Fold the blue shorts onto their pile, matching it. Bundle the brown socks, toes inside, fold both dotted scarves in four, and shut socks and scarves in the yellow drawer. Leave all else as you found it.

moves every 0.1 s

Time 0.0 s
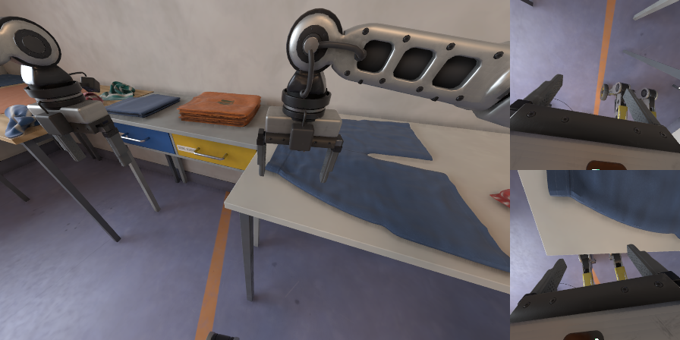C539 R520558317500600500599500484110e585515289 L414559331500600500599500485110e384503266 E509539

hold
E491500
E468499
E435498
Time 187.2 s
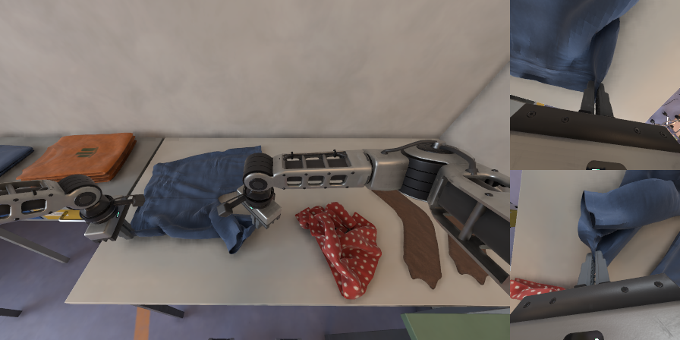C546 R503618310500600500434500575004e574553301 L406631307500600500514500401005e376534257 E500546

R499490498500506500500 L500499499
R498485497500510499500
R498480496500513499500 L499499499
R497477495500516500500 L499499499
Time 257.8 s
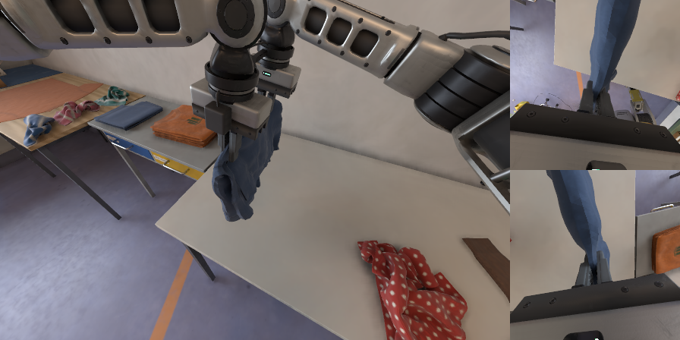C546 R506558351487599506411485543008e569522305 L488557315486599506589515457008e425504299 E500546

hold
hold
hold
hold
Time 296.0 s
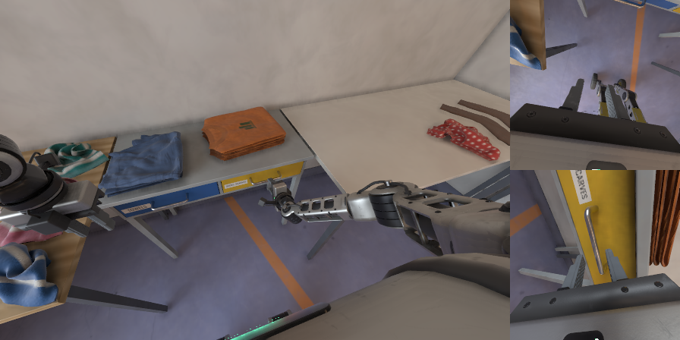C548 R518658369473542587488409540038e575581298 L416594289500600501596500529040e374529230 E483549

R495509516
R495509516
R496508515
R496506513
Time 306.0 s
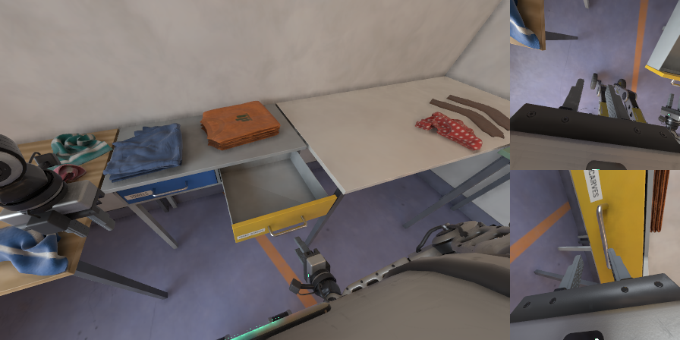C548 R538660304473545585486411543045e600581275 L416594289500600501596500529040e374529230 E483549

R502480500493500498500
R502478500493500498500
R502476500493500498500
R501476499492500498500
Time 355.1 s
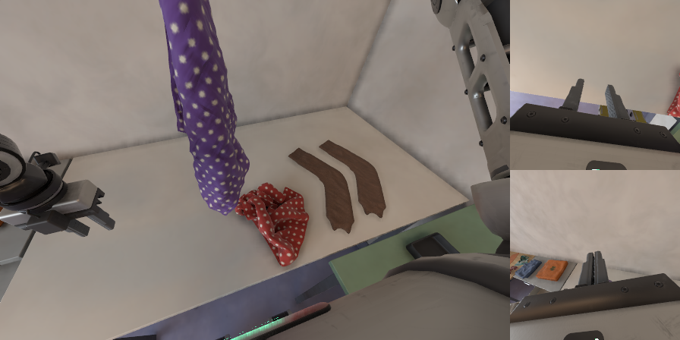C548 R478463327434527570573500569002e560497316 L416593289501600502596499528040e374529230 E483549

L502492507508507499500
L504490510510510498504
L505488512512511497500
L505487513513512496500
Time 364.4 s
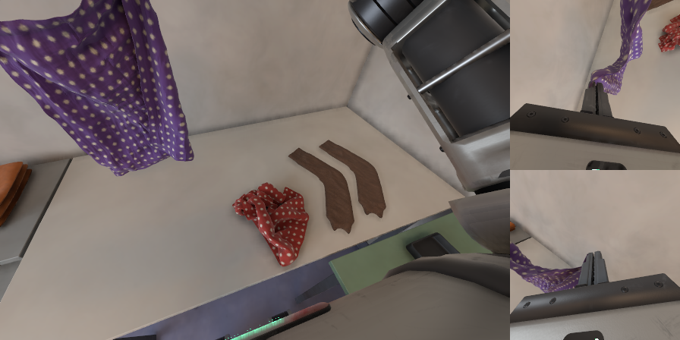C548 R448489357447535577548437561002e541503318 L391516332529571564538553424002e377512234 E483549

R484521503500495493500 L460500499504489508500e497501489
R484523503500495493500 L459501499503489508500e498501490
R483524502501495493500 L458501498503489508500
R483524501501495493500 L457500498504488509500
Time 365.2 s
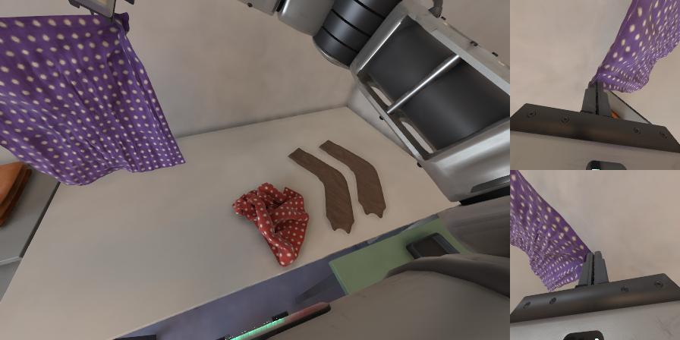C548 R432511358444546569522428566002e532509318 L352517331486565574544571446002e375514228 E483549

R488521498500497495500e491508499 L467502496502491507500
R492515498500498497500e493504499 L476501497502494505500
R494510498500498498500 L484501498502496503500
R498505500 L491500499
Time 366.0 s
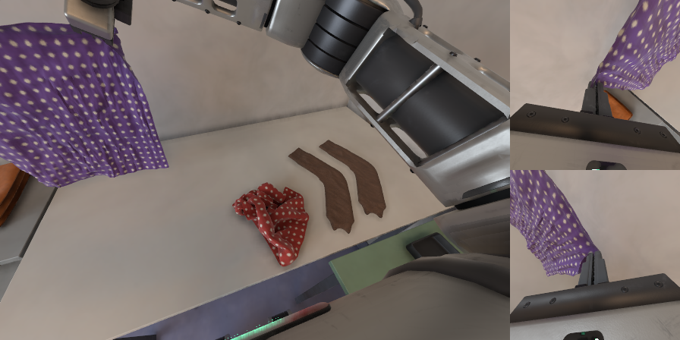C548 R428517357443549566516427567002e528512317 L343517330476562574544575451002e375515227 E483549

E501500
E516494
E545482
L500499499500499500500 E578468
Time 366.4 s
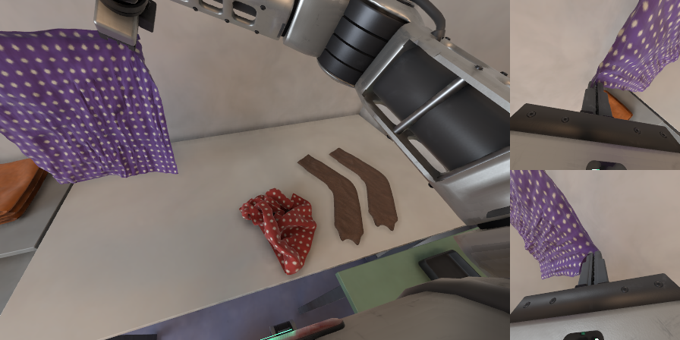C546 R441518363450549572522427565002e537512313 L354518345484562577539575447002e375516239 E489546

E602457
E607455
L499500500 E592461
E561475
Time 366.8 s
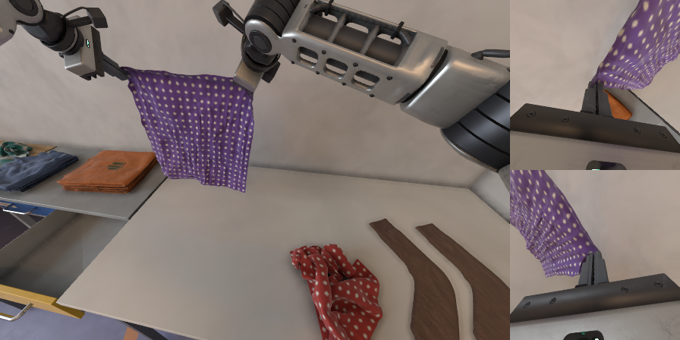C536 R502522374484549586547427550002e569516289 L414522394516562577513575436002e390520288 E513536

hold
hold
hold
hold
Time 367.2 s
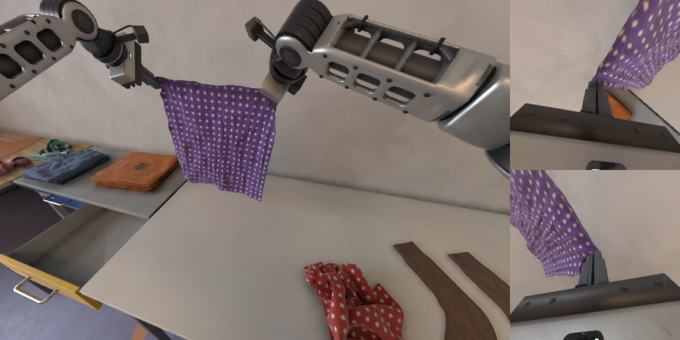C534 R512523374490549587551427546002e573517284 L426523399522562575509575435002e395520296 E517534

hold
hold
hold
hold
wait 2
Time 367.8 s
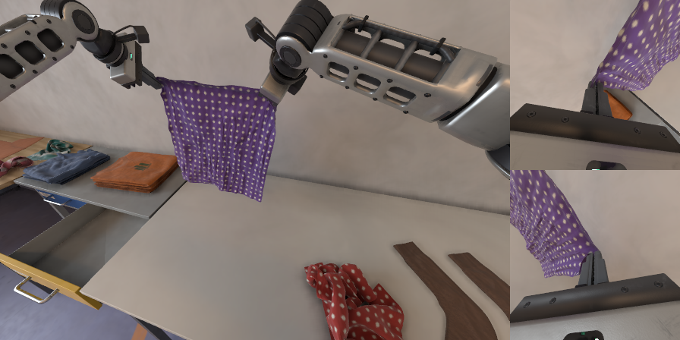C534 R512523374490549587551427546002e573517284 L426523399522562575509575435002e395520296 E517534

R506500508501502499500 L503500508501500499500
R510501518503502499500 L507502517502500499500
R515504529504501499500 L511505528503500499500
R517507535505501498500 L514507534504500499500
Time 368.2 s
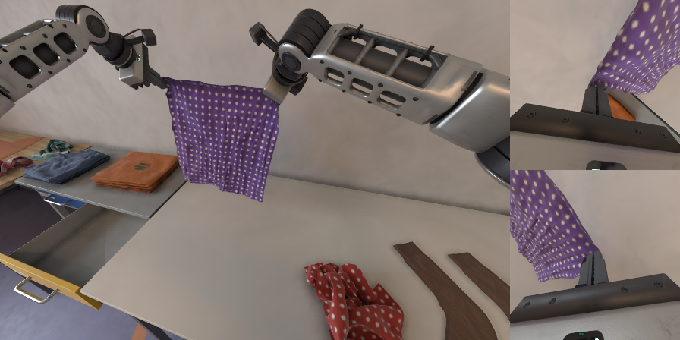C534 R514523379491546588550426544002e571518285 L429523404522561576509577436002e399520300 E517534

R518510536507501498500 L516510536505500499500e524499519
R517513533508501498500 L515513533506499498500e521502516
R514515526508501497500 L512515526507499498500e514506513
R510516518507501497500 L508517518506500498500
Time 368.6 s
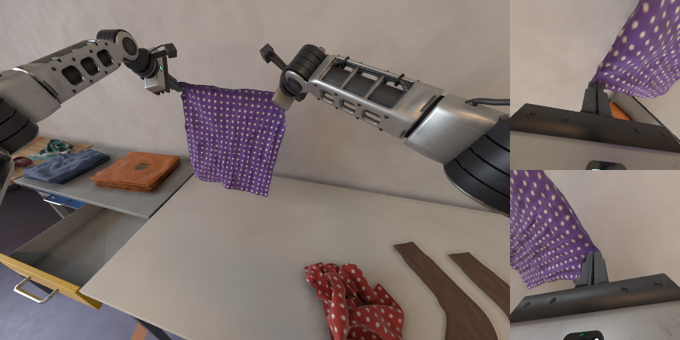C534 R521529394493537593548420536002e567524286 L435529419523554581511581443002e408521307 E517534

R505520508504501499500 L504520507502500501500
R502524499 L501524498498500503500
R500529491498501501500 L498529490495500505500
R498532485496501501500 L496534485493499507500
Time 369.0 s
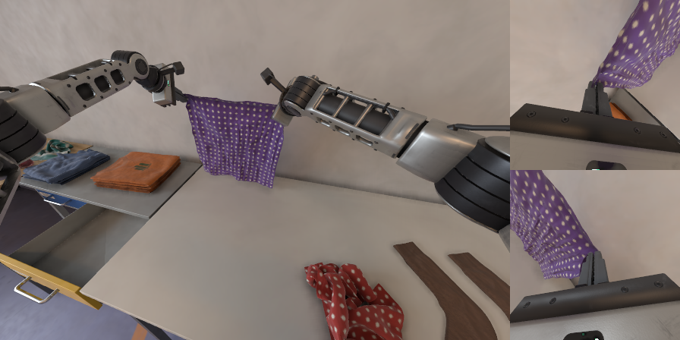C534 R521540395493535594547419534002e569530287 L436539420521555580508581442002e407524307 E517534

R496534482495501501500e512512498 L494535482492499507500
R495534480495500501500e513511498 L494534480491500507500
R495532480495500502500 L494533479492499507500e488502490
R495530479494500502500 L494530478493499506500
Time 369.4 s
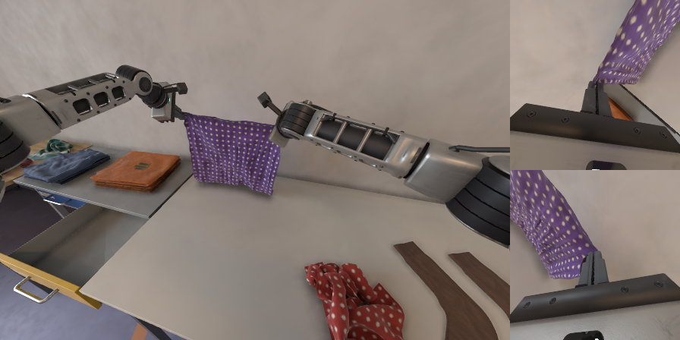C534 R519554386492541591549422539002e574535286 L434553412513566574500574433002e402526304 E517534

R495528478493500502500 L494528477494499506500
R494528477493500502500 L493528476494498506500
R493526476493501502500 L493528475494498506500
R493525475493501501500 L493527474494498506500
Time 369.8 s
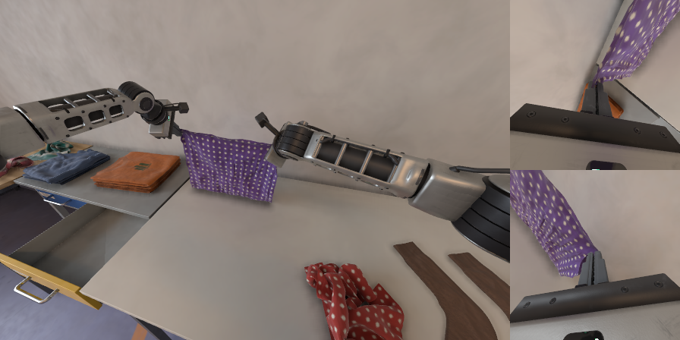C534 R517564378491549587551427546002e578541284 L431564403507572569496570428002e396528299 E517534

R493525474493500501500 L492526473494499507500
R493525473493500502500 L492525472494499507500
R492525473492500502500 L492525472494498506500
R492524473493500502500 L492525472494498506500
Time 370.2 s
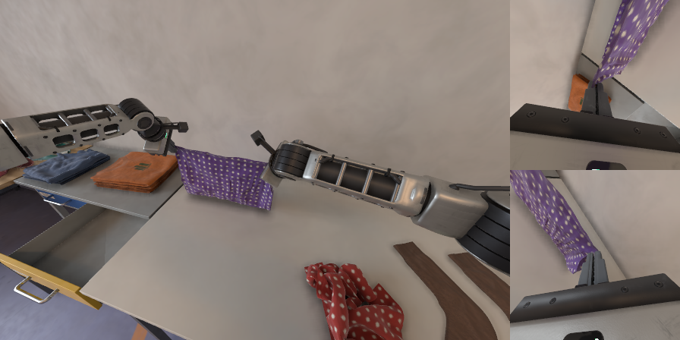C534 R513576365490558581553435554002e580546283 L427576390497578562491562422002e392531294 E517534

R492524472493500502500e504508497 L492524472494499506500
R492524472493500502500 L492524472494499506500
R492524472493500502500 L492524472494498506500
R492524473493500502500 L492524473494498506500
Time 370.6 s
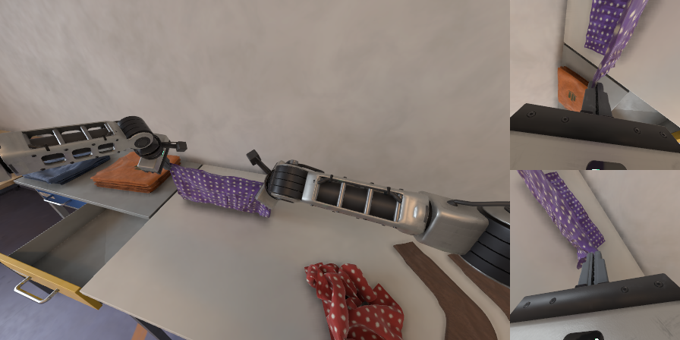C534 R510587353488566575555442560002e582550281 L424587378488582556488554417002e388533289 E517534

R492524473493500502500 L492525473494498506500
R492525474492500502500 L492525473494498506500
R493525474492500502500 L493525474495498505500
R492525474492500502500 L493526475495498505500
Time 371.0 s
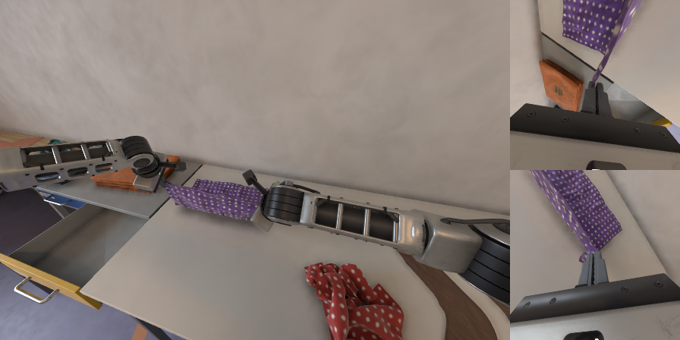C534 R506598341486573567557451566002e582556279 L421597366480585548486547413002e386535286 E517534

R492526474492500502500e498510497 L492526474494497505500
R492526474492500502500 L493526474494497505500
R492525474492500502500 L493526474495497504500
R493526474492500502500 L493526474495497504500
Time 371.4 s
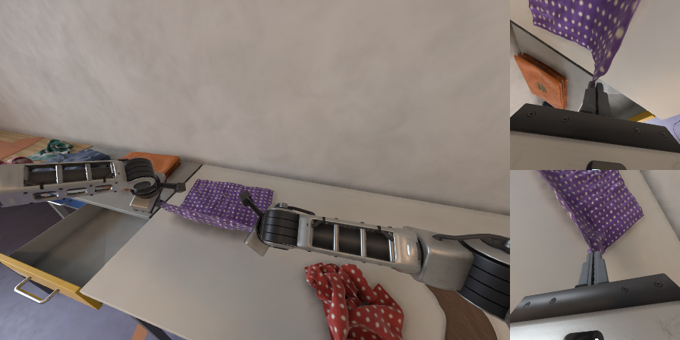C534 R503609330483580558558461571002e581562278 L417609355472587541487539409002e385537285 E517534

R492525474492500502500 L492525474494497505500
R492524474492500502500 L492524475494498505500
R492524474492500502500 L493524474495498504500
R493523474492500503500 L492524473495497504500e501502502
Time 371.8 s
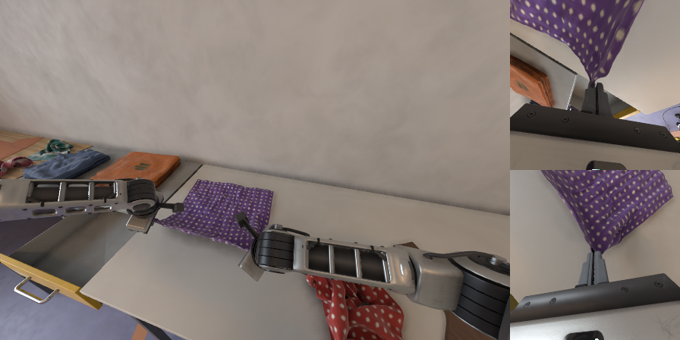C534 R500620319481586548559471575002e580568275 L414620344465588533488530405002e385538284 E517534

R493522474492500503500 L492522474495497505500e502500504
R493521474492500502500 L493520474495497505500e502503503
R492520473492500502500 L492519473494497504500
R492518473491500502500 L491519473494497502500
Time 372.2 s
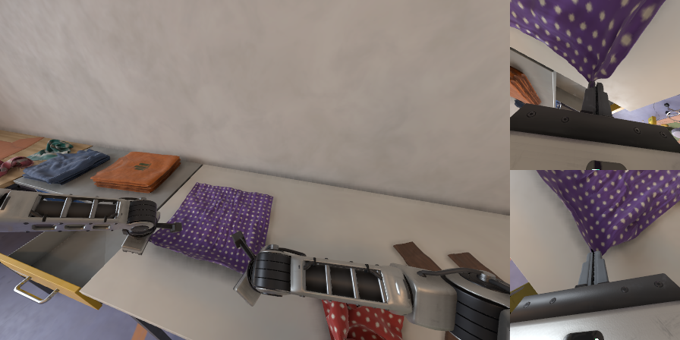C534 R496629307478590538560482578002e579574272 L411629332457587524491523403002e385540285 E517534

R492517473491500503500e498509494 L492518473495497501500
R492516473491500503500 L492516473495497501500
R493514476492500502500 L493513476496498502500
R494511480493499502500 L494511480496498501500
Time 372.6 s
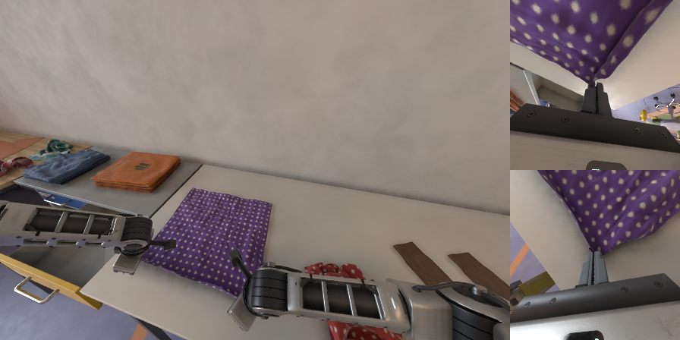C534 R493636296474593526561495579002e578578269 L407636321455588517494516401002e385541284 E517534

R496508485495499502500 L496508485497499501500
R498505490497500501500 L497505490498499501500
R499503494 L498503495
R500502498
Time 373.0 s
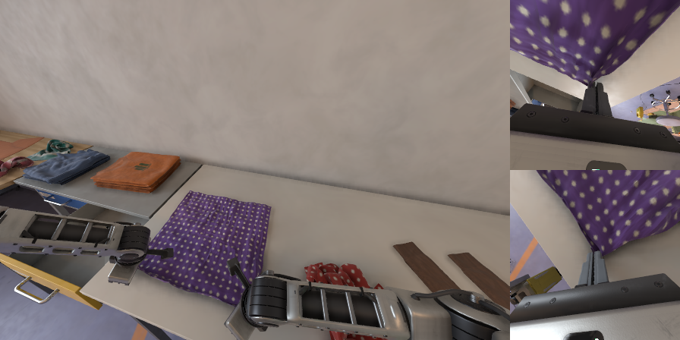C534 R492638291472594521561500580002e578580268 L406638316454588513495513401002e385542283 E517534

hold
L500500500
hold
R500501500500500500528 L500500500500500500528
hold
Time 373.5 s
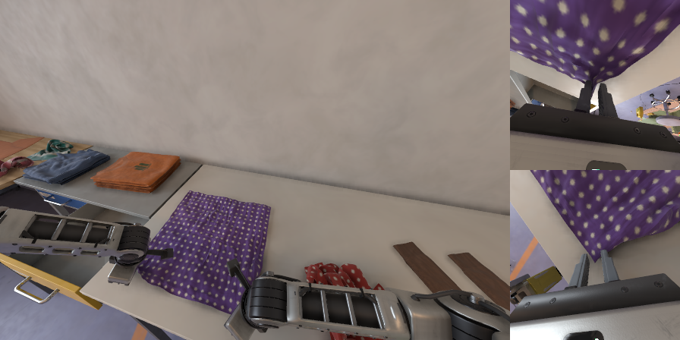C534 R492638291472594521560500580030e578580267 L406638316454588513495513401028e385542283 E517534

R500500501
hold
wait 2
R500496499 L500497499
R500492498 L500494498
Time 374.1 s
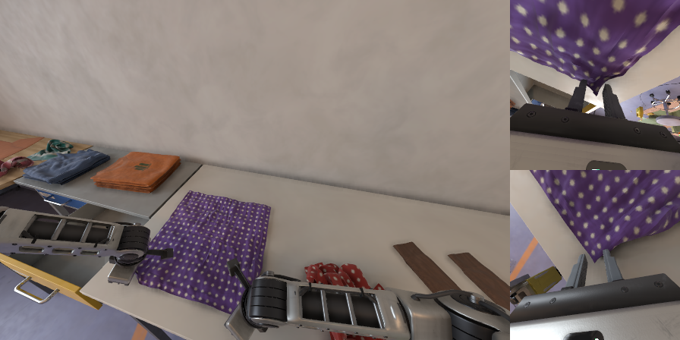C534 R492638291472594521560500580030e578580267 L406638316454588513495513401030e384541283 E517534

R500487498 L501489496
R501483498 L502485495
R503480497 L503482496
R504479497 L504480497
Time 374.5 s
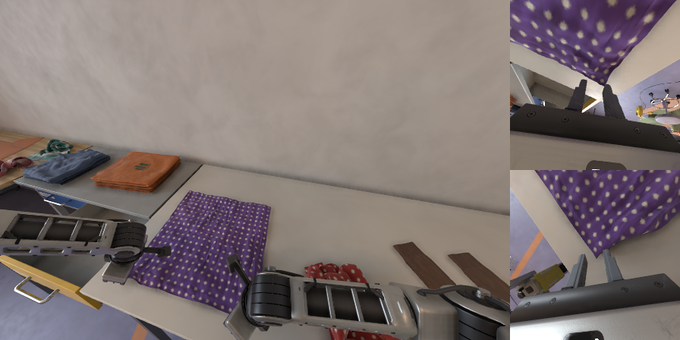C534 R492631290472594521560500580030e579578269 L407632314454588513496513401030e382540279 E517534

R505479498499500499500 L505480497500499499500
R507480498498500498506e504488507 L506480498501497498503
R511481499498499497500e506486507 L507481499501495497500
R515483500497499496504e508487506 L509481500502493496500
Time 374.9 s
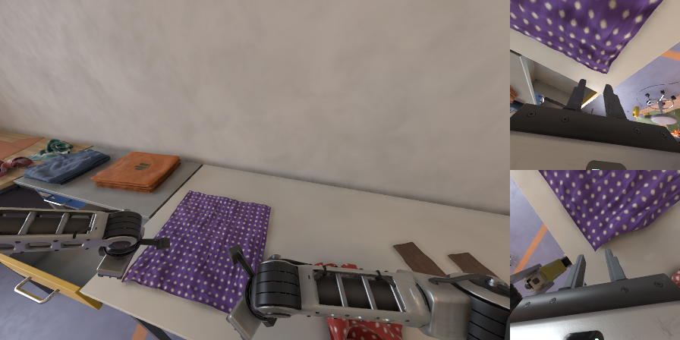C534 R496622289475595519560500580036e581573271 L410623313456589513500514401033e380538275 E517534

R519484502497499496500e511487504 L510480501502492496500
R523483503497499496504 L512480503502492495505
R528483505497499496500 L513480505502493495500
R531484506497499496504 L514481505502493495500
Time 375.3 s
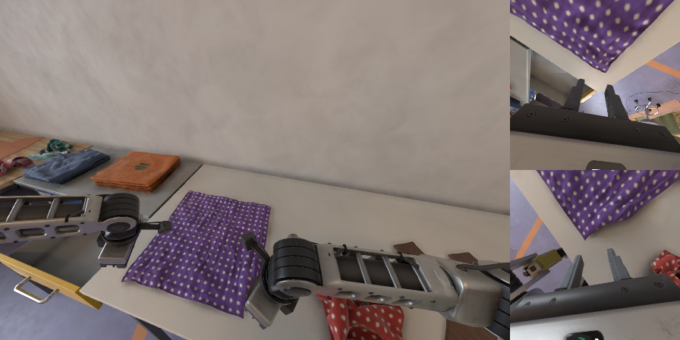C534 R506614290480597515559500581044e588567272 L415614315461591511512517402038e379536273 E517534

R536486507497499495500 L515481506502492495500
R539486508497499495504 L517480509502492495504
R543486510496499496500 L518480510501492495500
R545487510497499496503 L518481511501492496500
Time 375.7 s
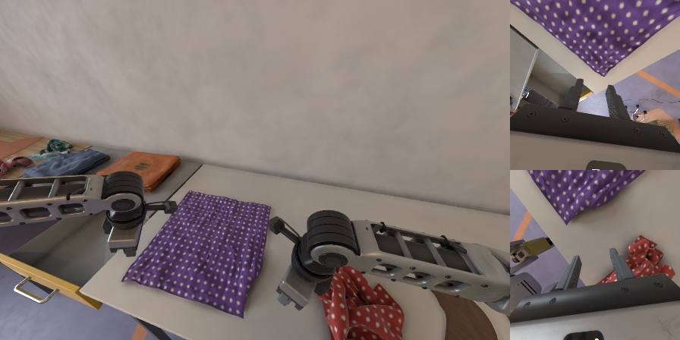C534 R522608294486599510558500582052e599560268 L422605318467594509525518405042e381536276 E517534

R542489510497499496500 L517483510502493496500
R536492509498499496500 L515486509502495496500
R527494507498500497500 L511490508501496497500
R519496504 L508493506501497499503
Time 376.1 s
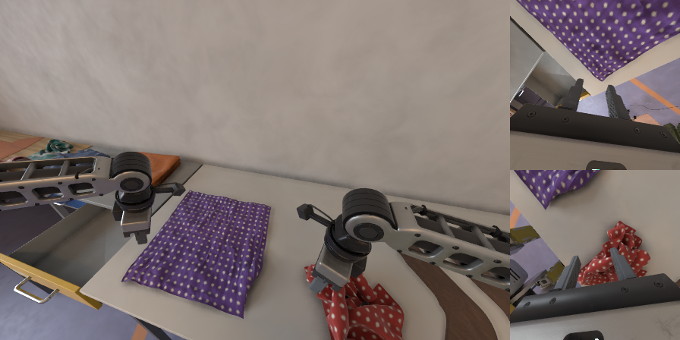C534 R538604298491599506557500582055e607555262 L428599322471595508534518408042e383535281 E517534

R510498503
L501499500500500500500
hold
hold
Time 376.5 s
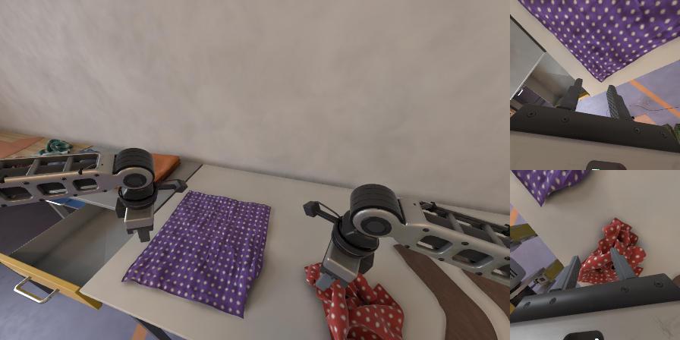C534 R541603298491599506557500582055e609554261 L429598323471595508535519408045e383535282 E517534

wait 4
R500500499
hold
hold
hold
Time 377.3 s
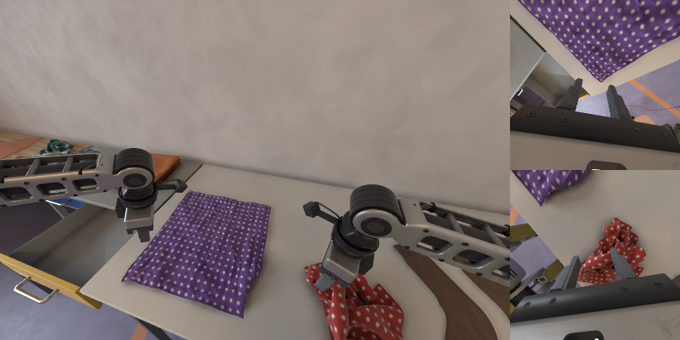C534 R540603298491599506557500582055e609554261 L429598323471595508535519408045e383535282 E517534

B500500495
B500500482
L501500501 B500500465
B500500450
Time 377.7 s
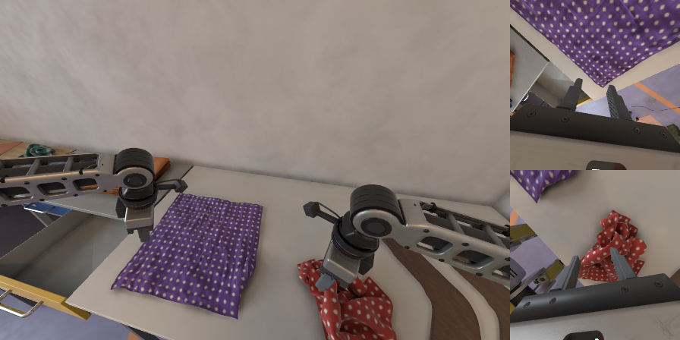C534 R541603298491599506557500582055e608554263 L429598323471595508535519408045e382535280 E517534

R501501499 B500500440
L501500500 B500500438
B500500444
B500500456
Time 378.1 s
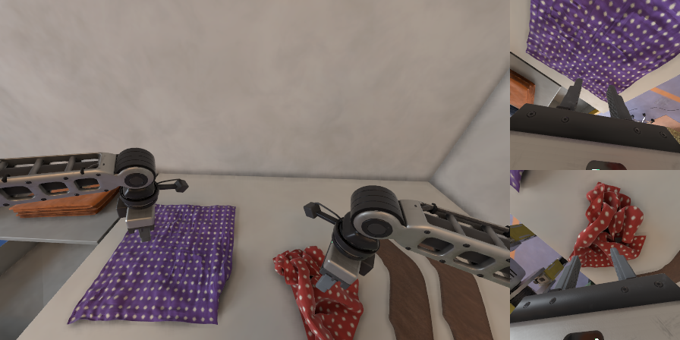C534 R541604298491599506557500582055e608554263 L429598323471595508535518408045e382535280 E517534

B500500472
L499500499
R499499501 L498500499
hold
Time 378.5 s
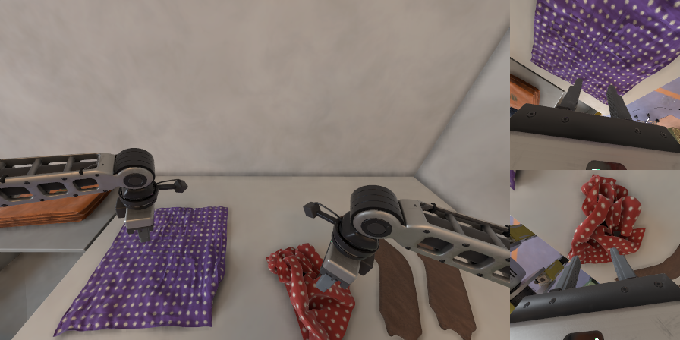C534 R540603298491599506557500582055e609554261 L429598323471595508535518408045e384535282 E517534

hold
hold
E495502
E476512
E445527
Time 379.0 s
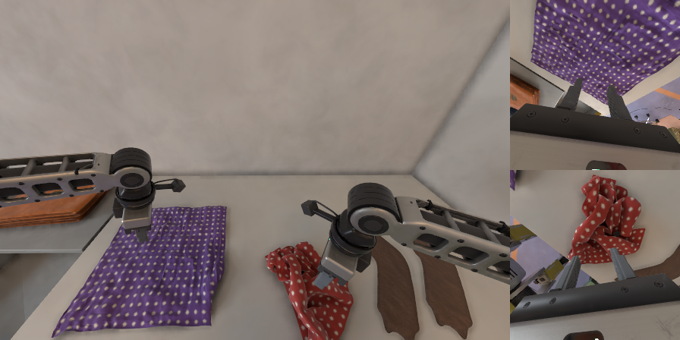C535 R539603299491599506555500584055e608554264 L427598321471595507537519409045e382535279 E516535

E413543
E394553
E395553
E416542
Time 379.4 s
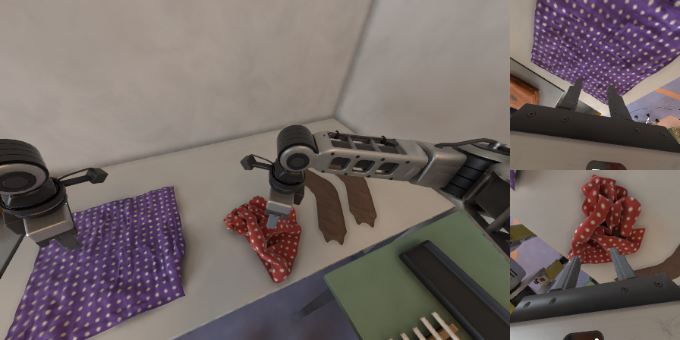C546 R508599310490599502518500598055e586550305 L396594287470595496570519431045e371530231 E493547

E449525
hold
hold
hold
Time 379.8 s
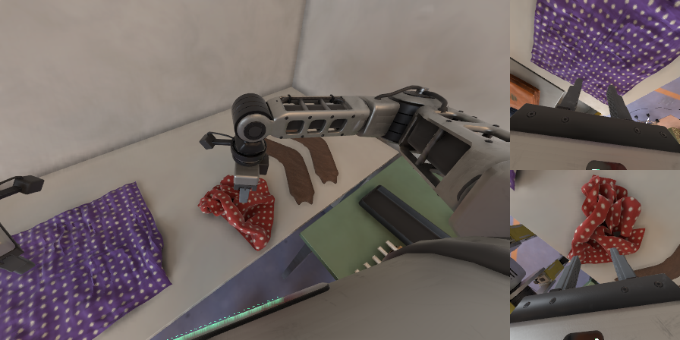C551 R494597311490599500501500600055e571548319 L388592269472595491581519444045e373529210 E483551

hold
hold
hold
R507500503
R516500508500500499500
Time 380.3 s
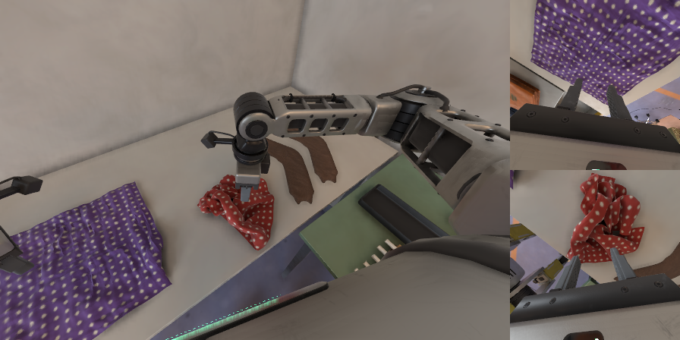C551 R496597312490599500501500600055e572548319 L388592269472595491581518444045e373529209 E483552

R526501513500500498500
R534502517500500498500
R541504520500499497500
R545505521500499497500
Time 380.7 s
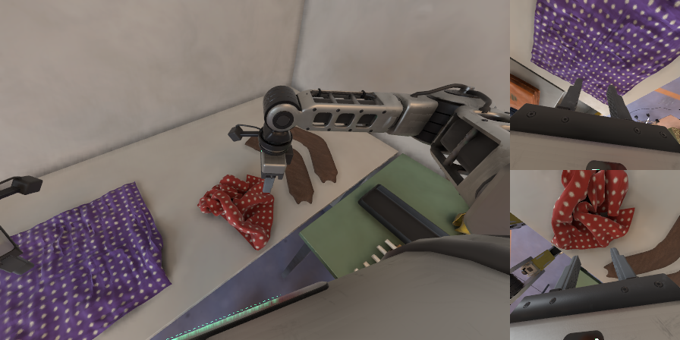C551 R511598320494600500500500600055e585546315 L388592269472595491581518444045e373529209 E483552

R545506521500500497500
R545507521500500497500
R544509521500500497500
R544509520500500497500
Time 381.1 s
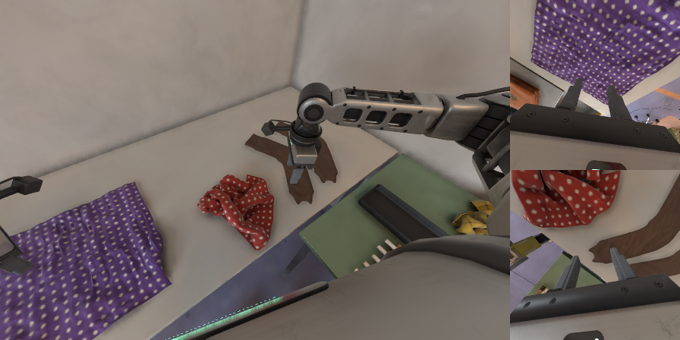C551 R528601328497600500500500600055e599543307 L388592269472595491581518444045e373529209 E483552

R543510519500500497500
R542511519
R542515519501500499500
R542518518e515493485
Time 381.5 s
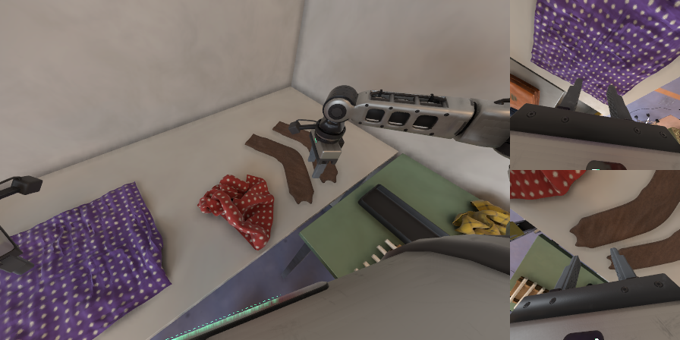C551 R547606336500600500500500600055e608541299 L388592269472595491581518444045e373529209 E483552

R541522517
R539523517
R534523514
R529520511
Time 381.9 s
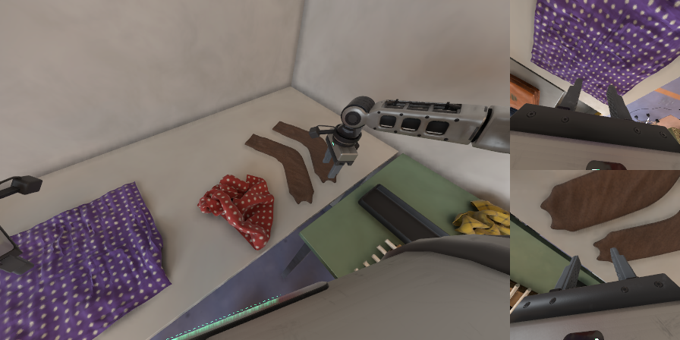C551 R565617344500600500500500600055e612540294 L388592269472595491581519444045e373529209 E483552

R521516508
R514511506
R506505503
hold
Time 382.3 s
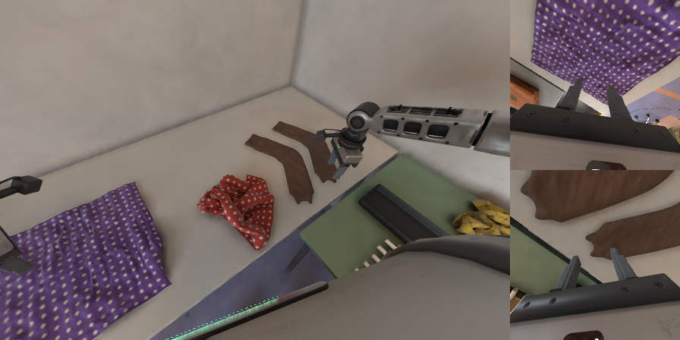C551 R570621346500600500500500600055e613540293 L388592269472595491581519444045e373529209 E483552

R500500500
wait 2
R500502501
R501505501
R501510501
